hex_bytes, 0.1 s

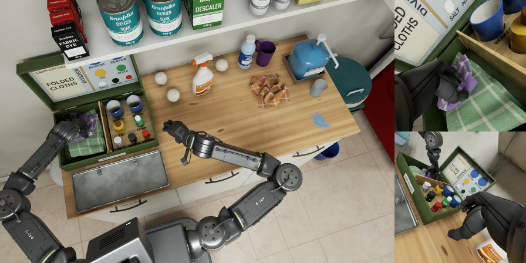R -94 1003 380, -27 94 23, -71 -35 61, 53, tips 12 6 104, 18 72 106, 4 72 105, -10 72 102, -23 72 92. L -484 1124 435, 3 99 -14, 21 -14 -97, 20, tips 13 -22 104, 17 -56 105, 3 -55 106, -11 -56 102, -23 -59 91. Base. Camera 2077, 1 93 37, 100 -1 0

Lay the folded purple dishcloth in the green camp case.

80080080080080080056D800800800800800800800800800800800800800800800800800800800800800D978007EF7F6800800800800800800800800800800800800800800800
